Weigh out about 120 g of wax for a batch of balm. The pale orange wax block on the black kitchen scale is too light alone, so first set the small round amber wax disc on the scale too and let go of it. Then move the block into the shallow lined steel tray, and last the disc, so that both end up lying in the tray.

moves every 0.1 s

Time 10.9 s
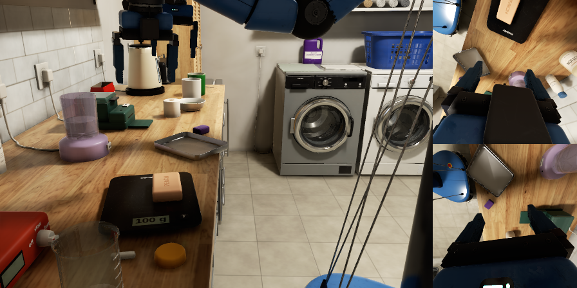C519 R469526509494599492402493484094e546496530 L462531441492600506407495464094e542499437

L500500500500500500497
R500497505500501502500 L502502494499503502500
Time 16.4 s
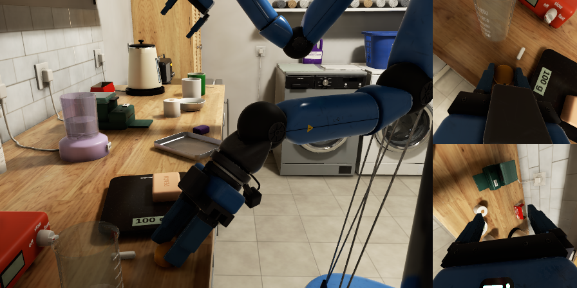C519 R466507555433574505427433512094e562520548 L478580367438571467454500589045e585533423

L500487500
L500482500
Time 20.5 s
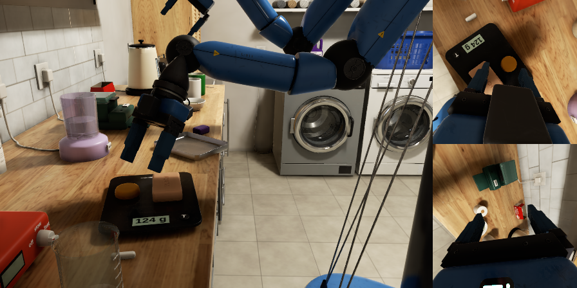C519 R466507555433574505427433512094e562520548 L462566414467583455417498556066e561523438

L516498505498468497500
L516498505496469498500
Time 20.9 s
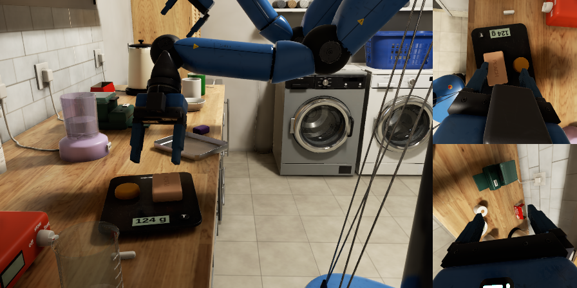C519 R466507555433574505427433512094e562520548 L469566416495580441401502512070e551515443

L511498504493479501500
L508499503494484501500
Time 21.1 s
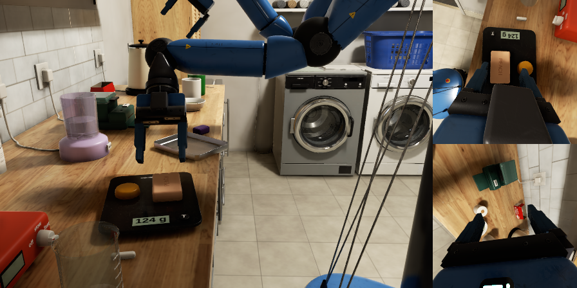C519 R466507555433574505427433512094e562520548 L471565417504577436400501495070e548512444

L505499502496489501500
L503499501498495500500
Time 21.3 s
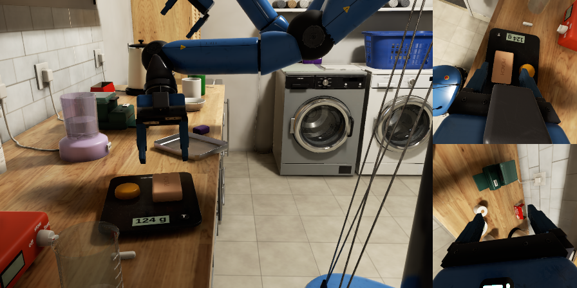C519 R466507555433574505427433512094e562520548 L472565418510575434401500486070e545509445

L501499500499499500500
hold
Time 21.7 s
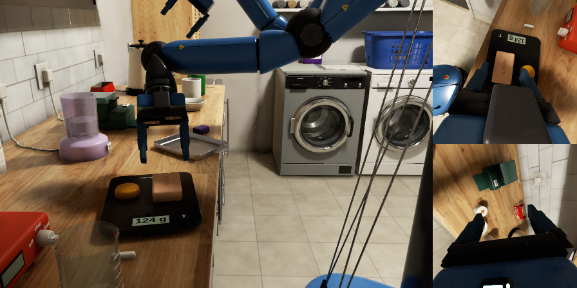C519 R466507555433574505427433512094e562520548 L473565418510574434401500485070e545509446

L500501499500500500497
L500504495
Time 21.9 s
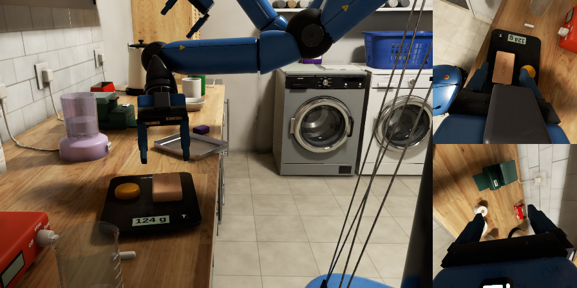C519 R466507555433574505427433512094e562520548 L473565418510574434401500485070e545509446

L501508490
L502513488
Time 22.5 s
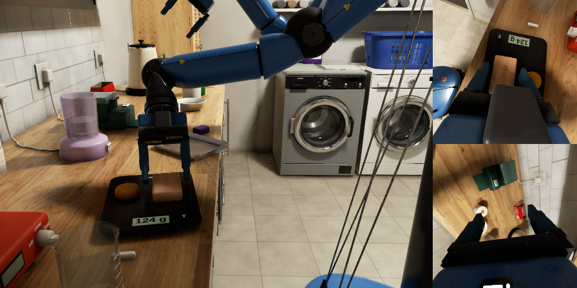C519 R466507555433574505427433512094e562520548 L474574411511574434401500484067e544508443

L501508500
L500504500
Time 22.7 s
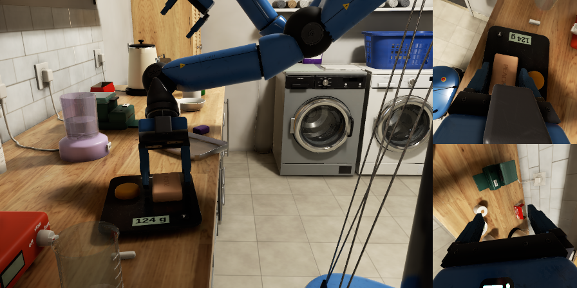C519 R466507555433574505427433512094e562520548 L474576411510574434401500485067e544508443

L500501500
hold
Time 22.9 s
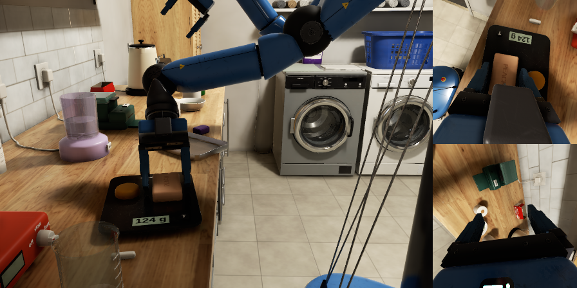C519 R466507555433574505427433512094e562520548 L474576411510574434401500485067e543507443

L500500500500500500460
L500500500500500500460
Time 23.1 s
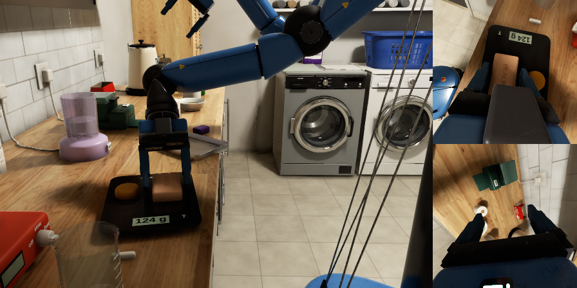C519 R466507555433574505427433512094e562520548 L474577411510574434401500485067e543507443

L500499500500500500460
hold
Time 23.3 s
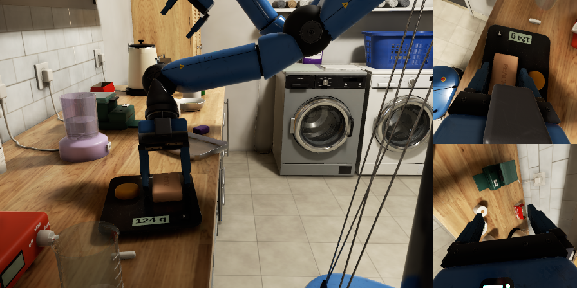C519 R466507555433574505427433512094e562520548 L473576411510575434401500485059e543507443

hold
L501500500500500500460
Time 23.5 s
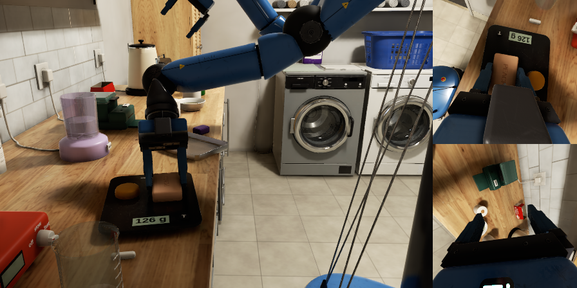C519 R466507555433574505427433512094e562520548 L473576411510575434401500485054e543507443

L501499500500500500490
L500495500500500500490
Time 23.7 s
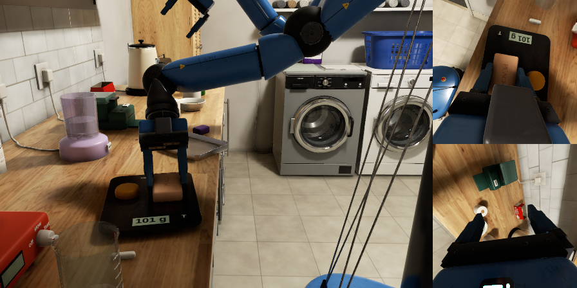C519 R466507555433574505427433512094e562520548 L474576411510575434401500485053e543508443

L500490500500500500490
L501484500
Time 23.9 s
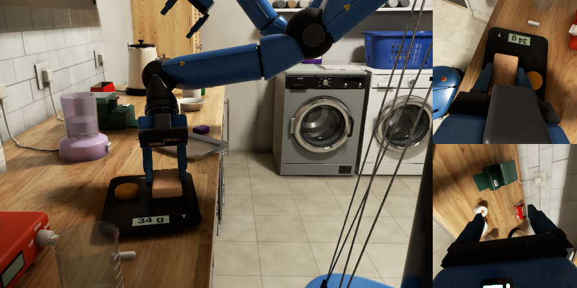C519 R466507555433574505427433512094e562520548 L474574411510575434401500485053e544508443

L501480500
L500480500
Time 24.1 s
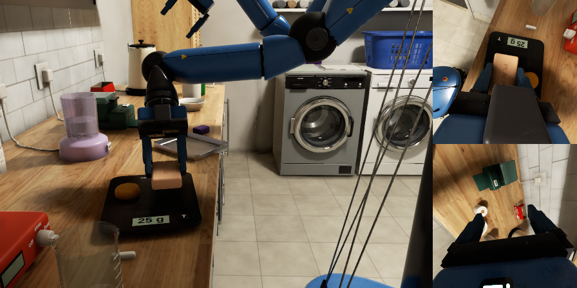C519 R466507555433574505427433512094e562520548 L474569412510575434401500485053e546510443

L500483500499500500500
L500489500
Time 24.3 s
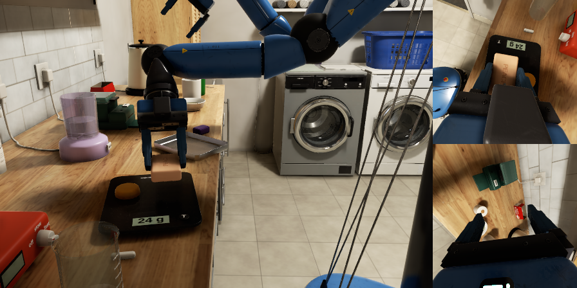C519 R466507555433574505427433512094e562520548 L473566411510574434401500485053e547511443

hold
hold
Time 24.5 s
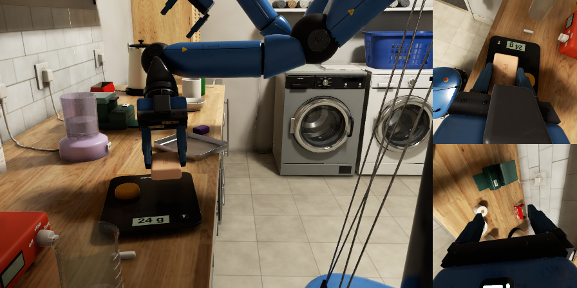C519 R466507555433574505427433512094e562520548 L474565411510574434401500485053e547511443

L500500512501503500500
L500500525502507500500
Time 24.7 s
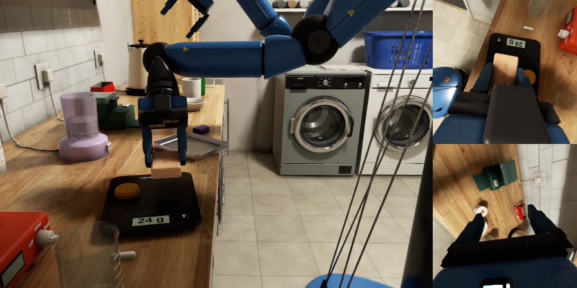C519 R466507555433574505427433512094e562520548 L473566415508575434401500489053e547511443

L501500537503512500500
L501501547503515500500
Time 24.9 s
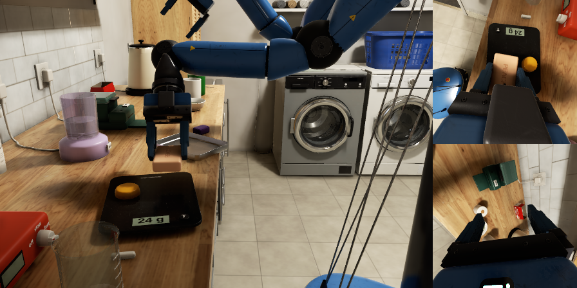C519 R466507555433574505427433512094e562520548 L473566422503576435400501496053e550514446

L500501552503516500500
L500501553502516500500
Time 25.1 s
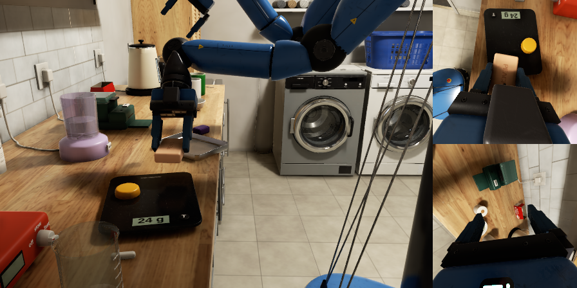C519 R466507555433574505427433512094e562520548 L473566433495578437400500509053e554516451

L500501553501517500500
L500501552501517500500
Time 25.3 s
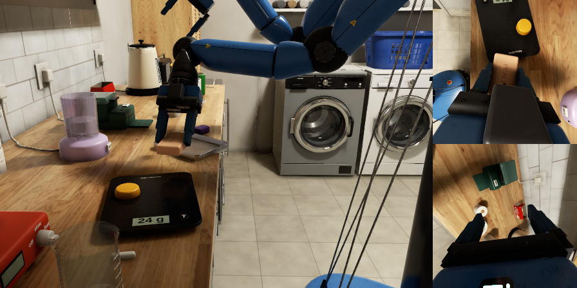C519 R466507555433574505427433512094e562520548 L473566445487578439402500522053e557517455

L500501553501517500500
L500501553500517501500
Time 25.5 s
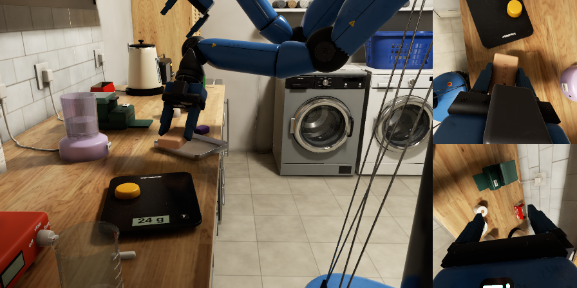C519 R466507555433574505427433512094e562520548 L473567460477578442407500538053e559518459

L501500551499516501500
L501500549498515501500
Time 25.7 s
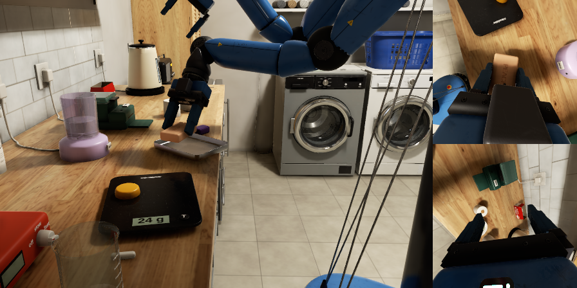C519 R466507555433574505427433512094e562520548 L473567472469577444413500549053e560517464

L500502546498514502500
L500505540498513502500
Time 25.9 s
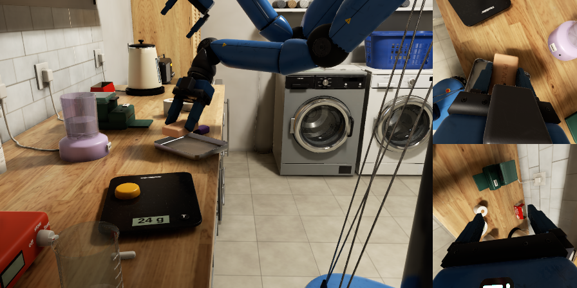C519 R466507555433574505427433512094e562520548 L473568482462576447418500558053e561516468

L500511531498510501500
L500518522499507501500
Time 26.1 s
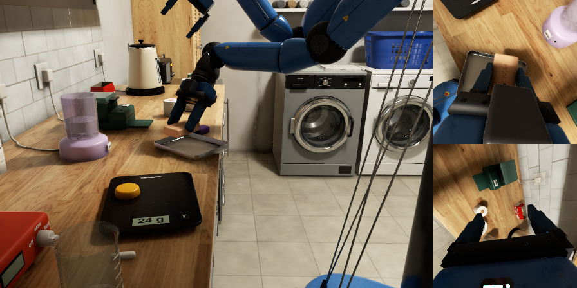C519 R466507555433574505427433512094e562520548 L473571488458574448422500563053e562515471

L500520512500504501500
L501519505500502500500
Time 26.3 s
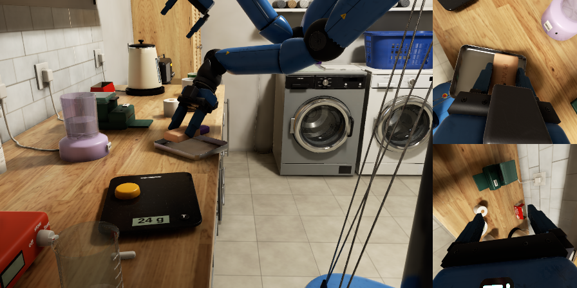C519 R466507555433574505427433512094e562520548 L473576490456574449424500565053e561513473

L500516501
L500511500500500500512
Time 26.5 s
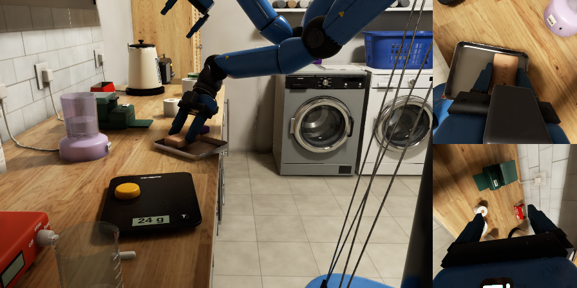C519 R466507555433574505427433512094e562520548 L473579490456574449424500565053e560512474

L501506500
hold
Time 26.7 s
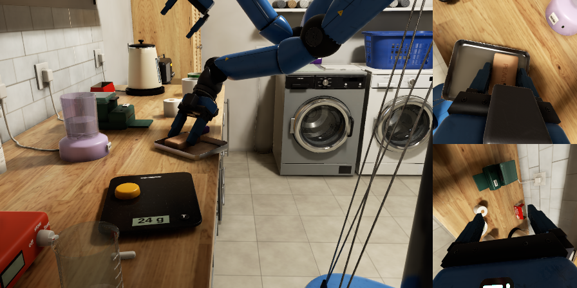C519 R466507555433574505427433512094e562520548 L473580490456574449424500565062e559511475

hold
hold
hold
